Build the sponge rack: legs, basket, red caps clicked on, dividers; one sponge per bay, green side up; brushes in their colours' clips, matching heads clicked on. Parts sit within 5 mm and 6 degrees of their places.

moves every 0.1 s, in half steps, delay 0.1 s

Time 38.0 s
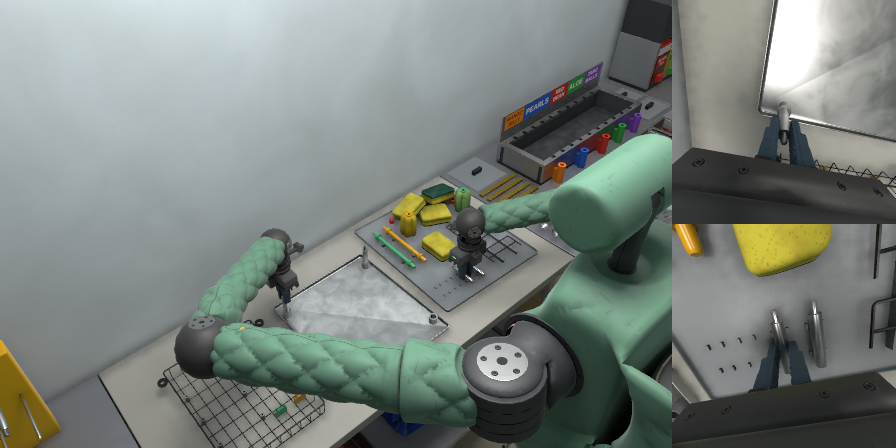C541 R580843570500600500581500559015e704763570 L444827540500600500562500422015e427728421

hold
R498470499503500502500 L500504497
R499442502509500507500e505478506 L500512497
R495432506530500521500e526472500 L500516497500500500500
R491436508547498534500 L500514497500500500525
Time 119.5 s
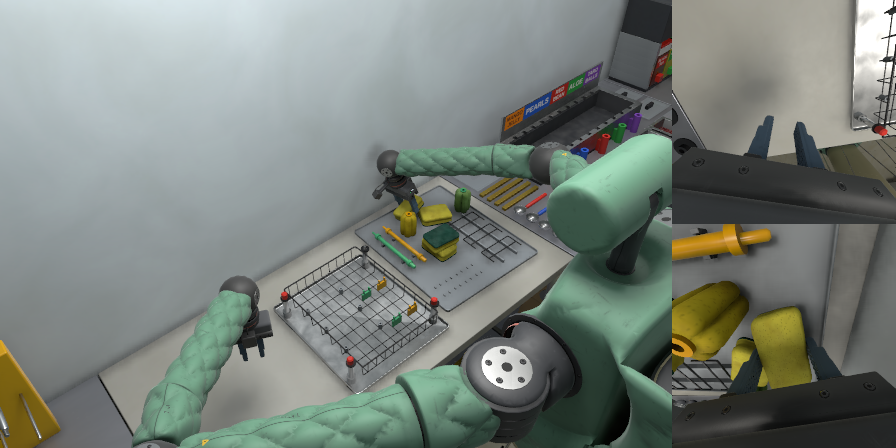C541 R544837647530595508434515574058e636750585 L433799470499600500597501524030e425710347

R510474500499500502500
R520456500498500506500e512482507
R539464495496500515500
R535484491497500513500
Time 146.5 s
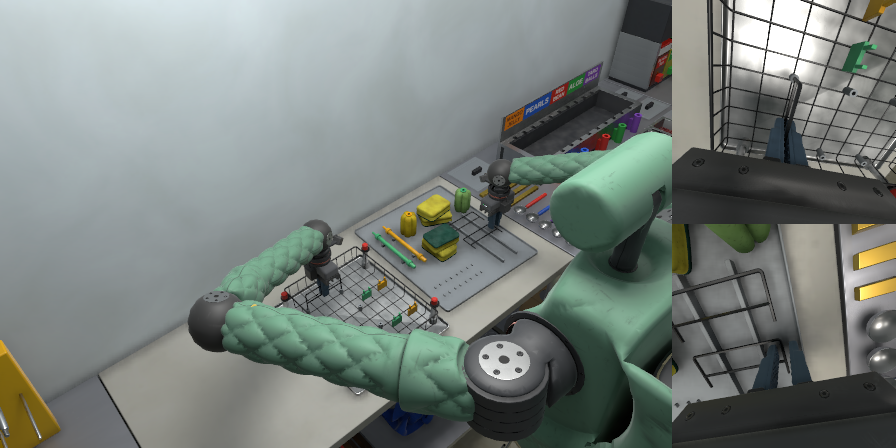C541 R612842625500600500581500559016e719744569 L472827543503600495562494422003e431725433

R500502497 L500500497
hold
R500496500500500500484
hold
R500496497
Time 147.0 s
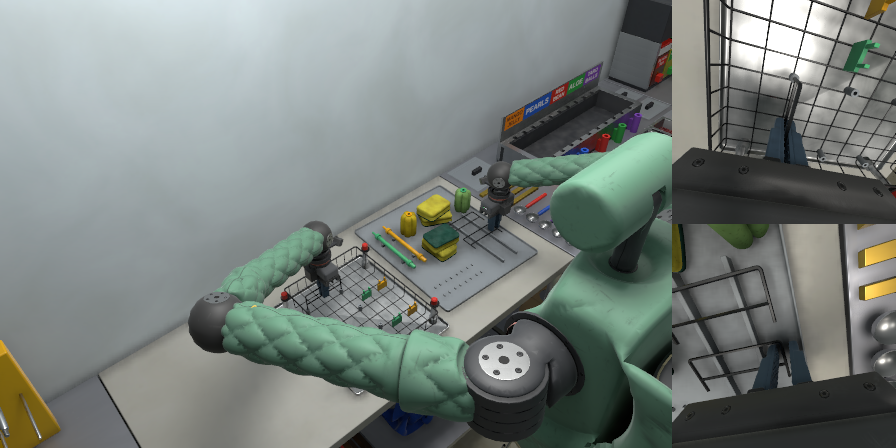C541 R612844625500600500581500559016e718745569 L472827543503600495562494422003e431725433

hold
hold
hold
R500468497502500501500 L500502497498500499500
R498436499505500504500e509478502 L500508497497500498500
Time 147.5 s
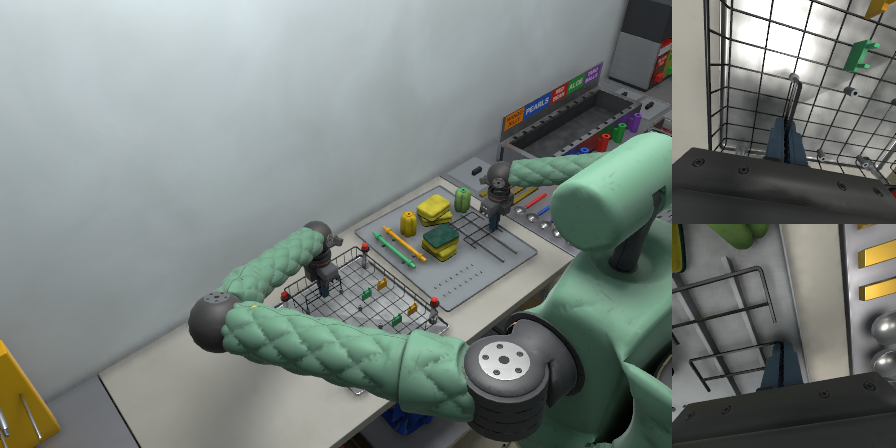C541 R612844625500600500581500559003e718745569 L472827543503600495562494422003e431725433

R498406503517500514500e528462494 L501510496497500498500
R492390504530500523500 L501508496497500498525
R472380496541498532500
R447386484550498537500 L501500498
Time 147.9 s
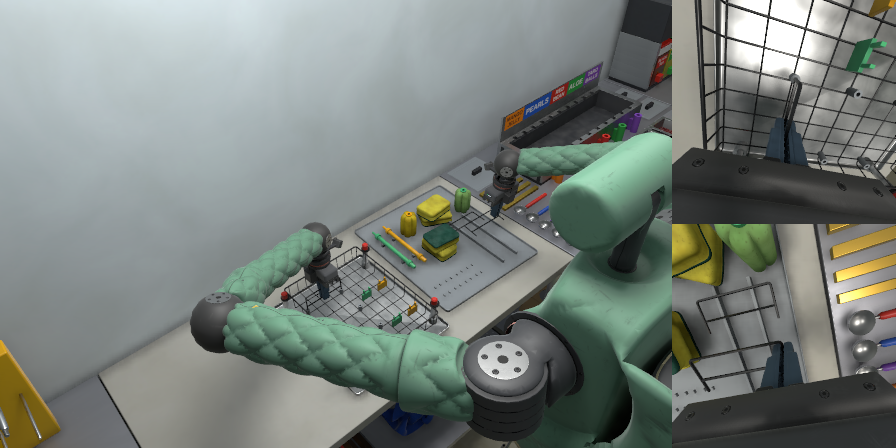C541 R612830626493599509581500559003e727736566 L472829543504600493562492422003e432727434

R415418466552498538500
R387448453549498538500
R375468446546498536500
R379474444544498534500e448566521
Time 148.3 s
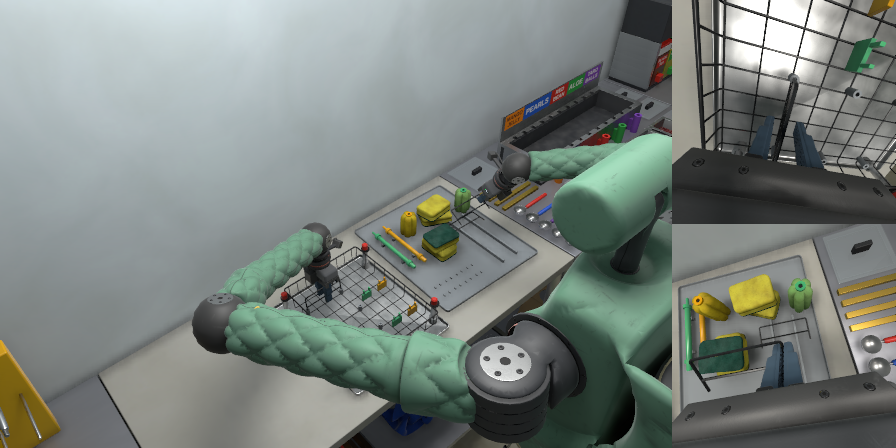C541 R594808620465582546580501560003e732734562 L473830542505600492562491422028e432728435

R376472438546498536500e436582521
R377470437546498536500e425598518 L501492496
R378468435547498537500e416614510 L501470496
R383470439546500536500e408620504 L502446497
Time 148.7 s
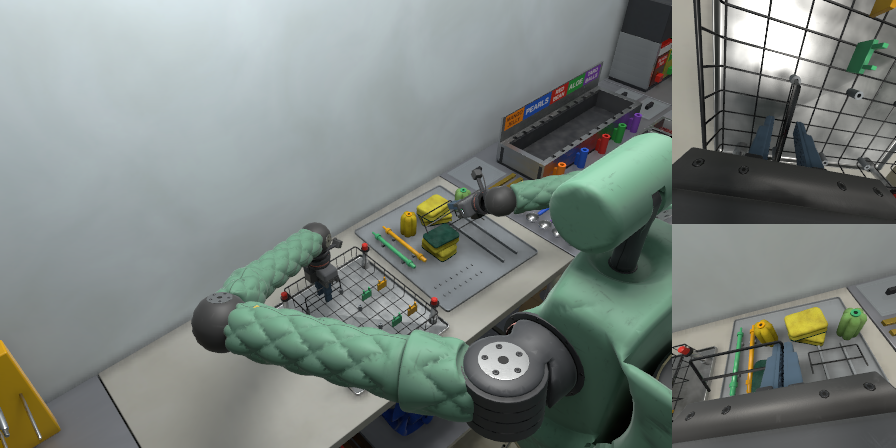C541 R568803608448553567579501561003e721750566 L472830543505600492562491422028e432727435

R382470436546500536500e397626496 L512430507e502470514
R391470441542500530500e396616490 L526432515e508472529
R411476451536500525500e410594488 L549434531502500501500e518476545
R439482465526500518500 L567440544503500502500e525482555
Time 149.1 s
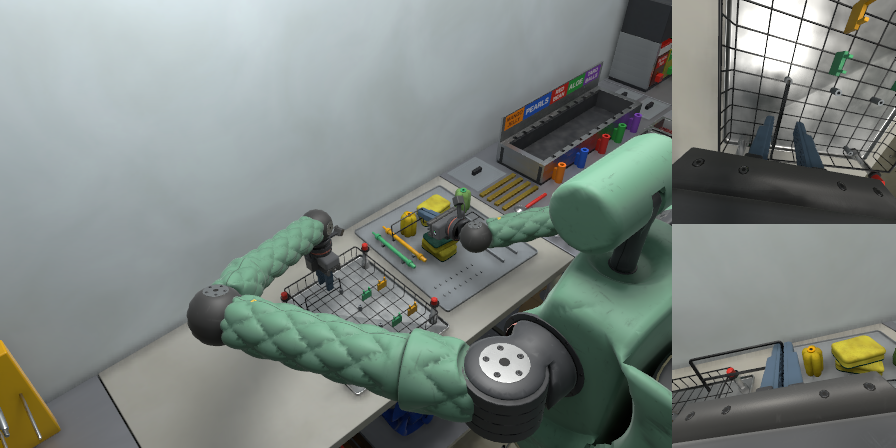C541 R544797595439515578579501562003e702774565 L475817544505600493562491422028e432720436

R468490480514500511500 L578442550503500502500e532486566
R490494490505498504500 L578446550503500502500e536484568
L580446550504500501500e539484571
L577446547504500501500
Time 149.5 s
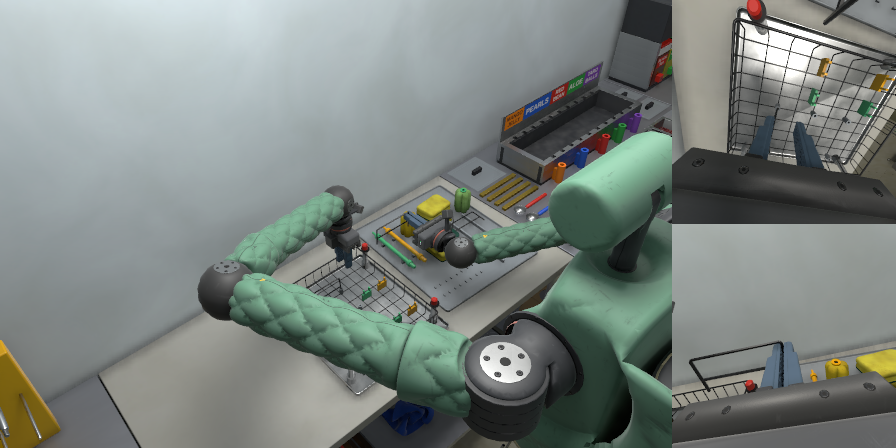C541 R535795591438500578578501562003e694782563 L490806555503600495562494422028e437715447

L576444549503500502500
L575446551503500502500
R500498497 L577448550e551484571
L577448550503500502500e556480571
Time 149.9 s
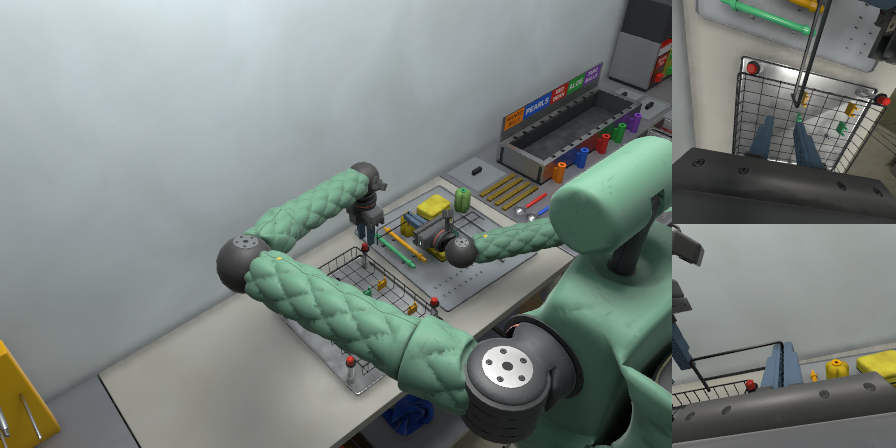C541 R535795590438500578578501562003e694783564 L507795566501600497562497422028e445711460

L573460547503500502500e554492565
L569480541504500501500e553506562
L543518526e536524541
L515556507e523542526
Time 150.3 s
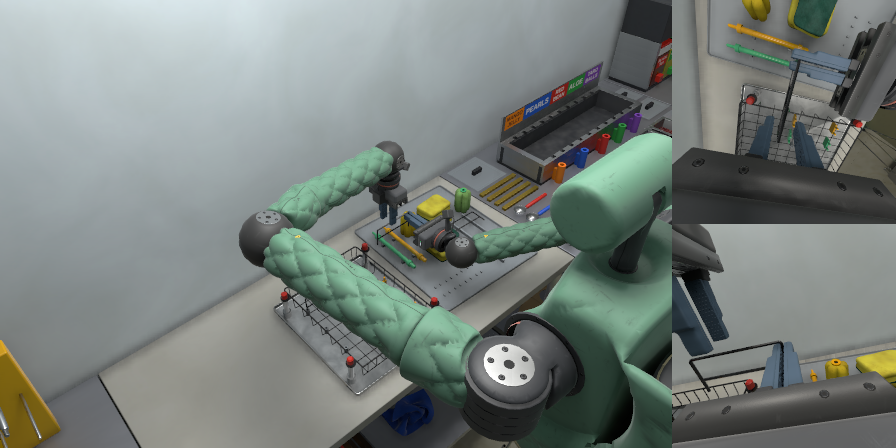C541 R536795591438500578578501562003e694782563 L523787577500600499562499422028e456706473

L500570497
L497554498502500501472
L500530497
hold
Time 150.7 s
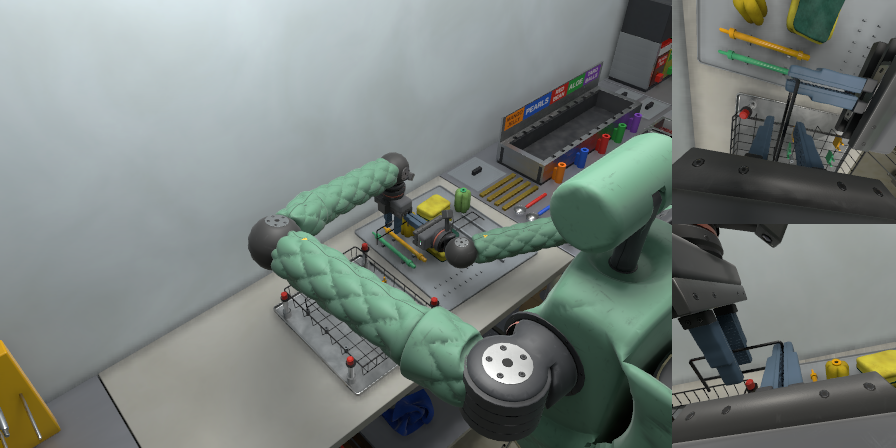C541 R535795591438500578578501562003e694782564 L525800579500600500562500422028e458713475

L501496496
hold
hold
hold
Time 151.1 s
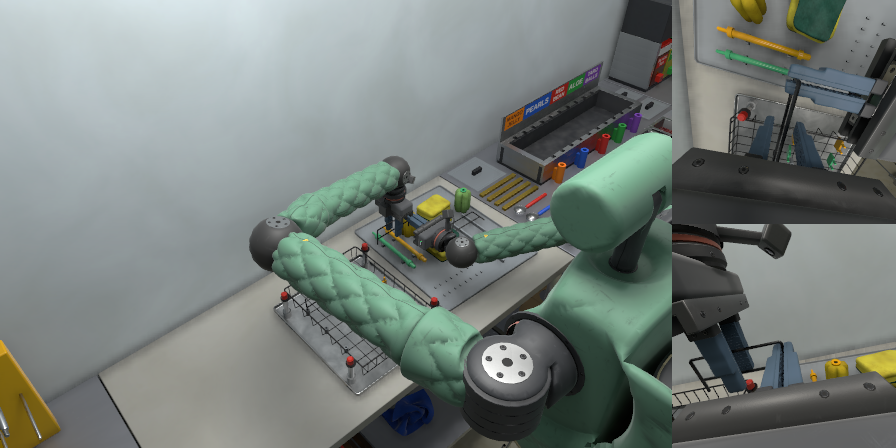C541 R536795591438500578578501562003e694782563 L525801578499600500562500422022e458714475

hold
hold
hold
R500496497500500500517
hold
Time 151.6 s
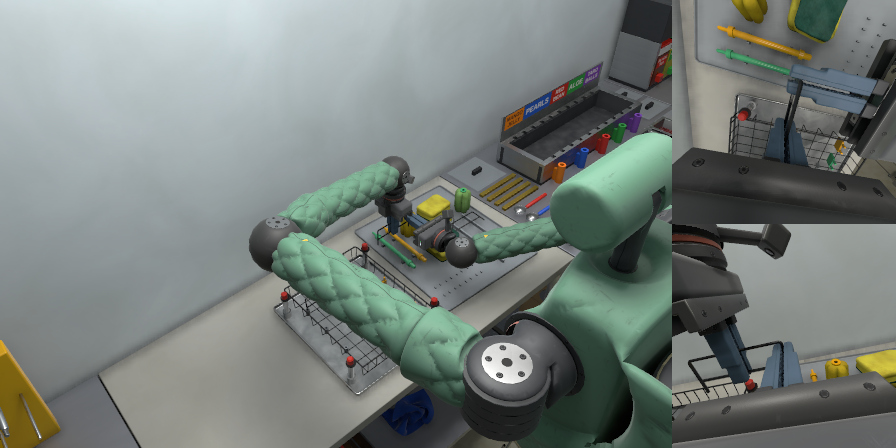C541 R536795590438500578578501562003e694782563 L525801579499600500563500422003e458714475

hold
hold
hold
hold
R508496486
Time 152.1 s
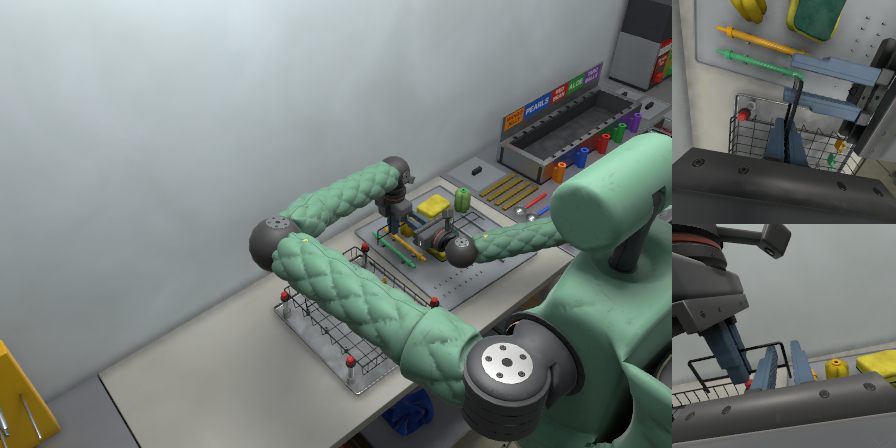C541 R535795591438500578578501562020e694782563 L525801578500600500562500422003e458714475

R525498468
R543504468494500495500 L491500485
R559514486483502486500 L474508462498500499500
R570524521470502477496e556436513 L457516438e464512459
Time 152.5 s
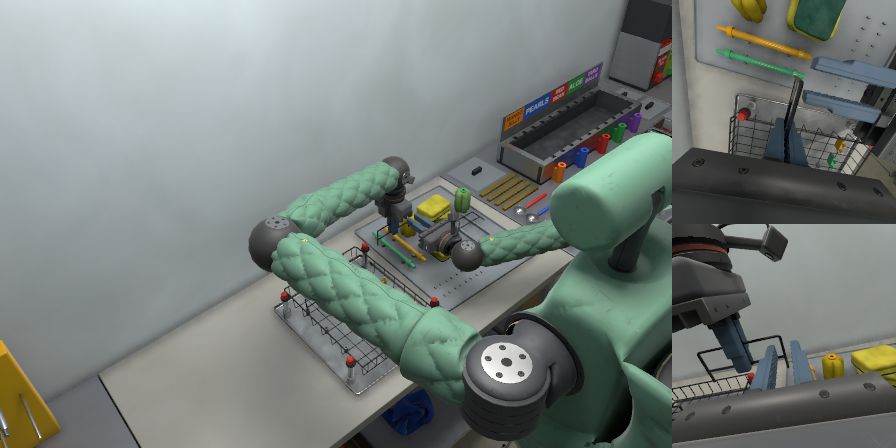C541 R541796586438502578578501562020e699781562 L524801578499600500562500422003e457714474

R573536557459500468500e558410523 L443520423e453510443
R575542579453500463500e554400525 L438522416498500499500e451514436
R578544586450502461500e546402523 L437526415497500498500e450518433
R579542584450502461500e531414519 L438524416497500498500e455516434
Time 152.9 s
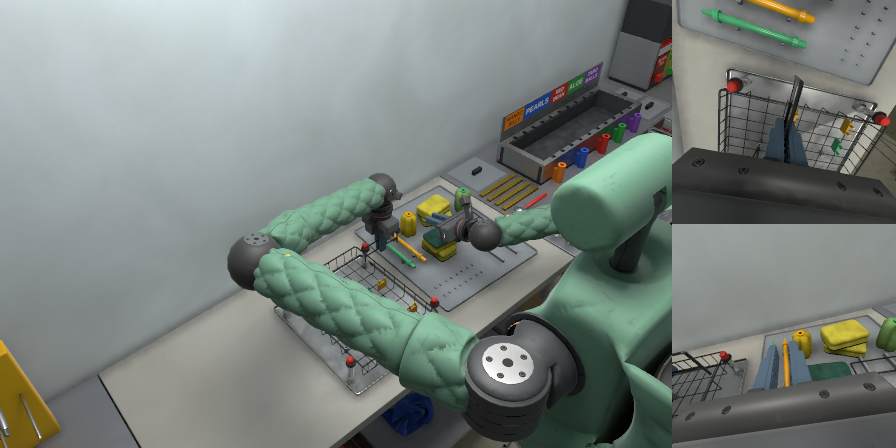C541 R556803596442536573579501562016e712764565 L513806563500600499562499422003e446715461

R578540576448502462500e516428518 L442522419e460514434
R581540578448502462500e506440518 L440524415498500499500e460514431
R579536574450502463500e491456518 L441524416497500498500e463514430
R582536574448502462500 L438524416e467516429
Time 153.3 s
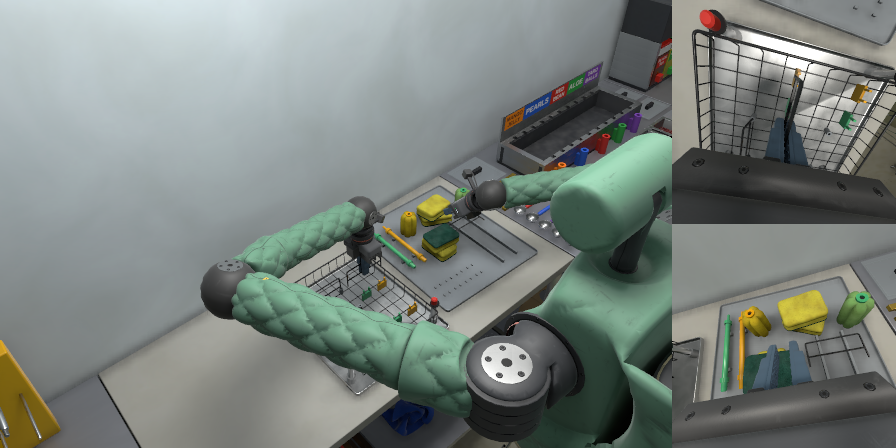C541 R571812613457570556580501560016e718747568 L502811548501600498562498422003e436717444

R583536575448502459500 L437524415e470510428
R580536573450502461500 L445528424498500499500
R577534570450502463500 L465534450
R567536560456500468500 L484540472
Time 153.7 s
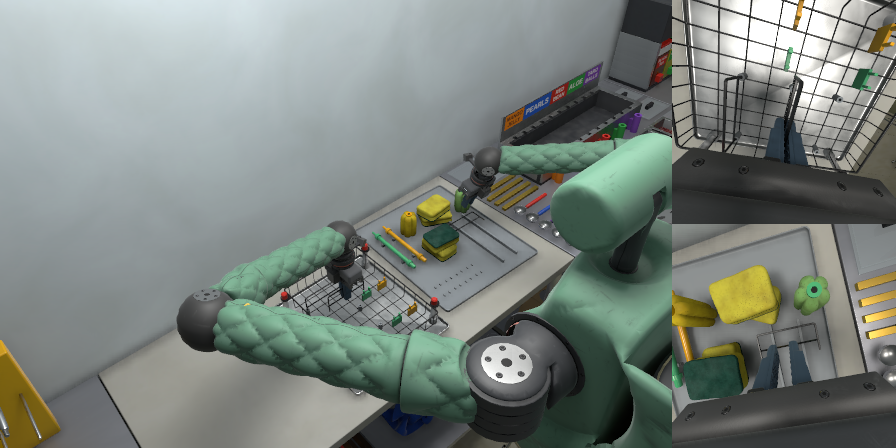C541 R591821632484596521581500559016e714742572 L488817529503600497562496422003e428718426

R541542535475500480500 L496522489
R515542509492500491500 L501504496
R505522496 L501494496500500500500
hold
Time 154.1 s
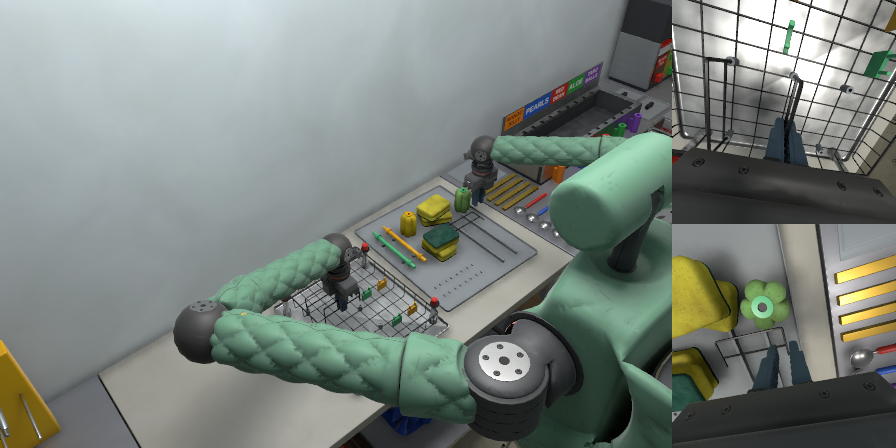C541 R600831641499600500581501558016e706745575 L486823526503600496562495422003e427721424

hold
R498498496
L500500500
hold
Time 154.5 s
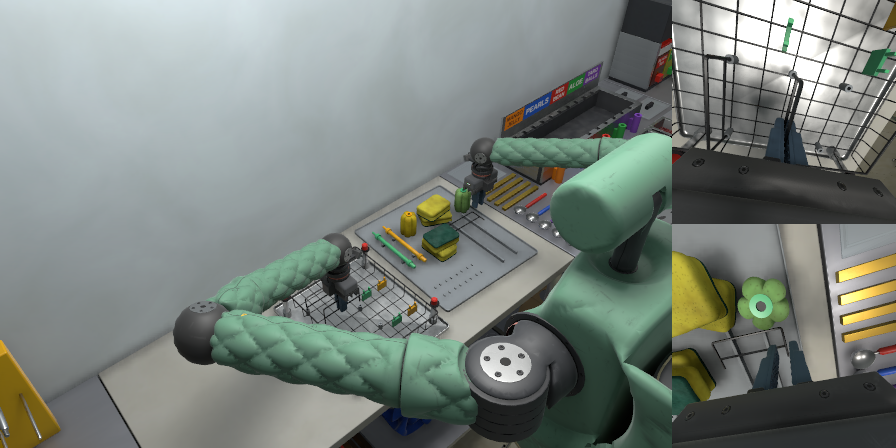C541 R600831641500600501581500558016e706745575 L485823525503600496562495422003e427721424

hold
hold
hold
hold
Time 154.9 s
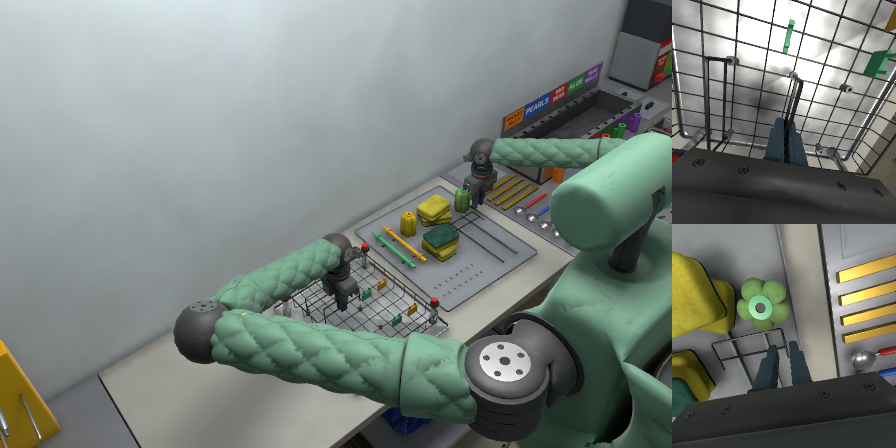C541 R600832641500600500581500558016e706745575 L486823525503600496562495422003e427721424

R500516497498500499500 L498506496
R500536497 L499514494
R498540496 L501516496
R501534498 L500510497
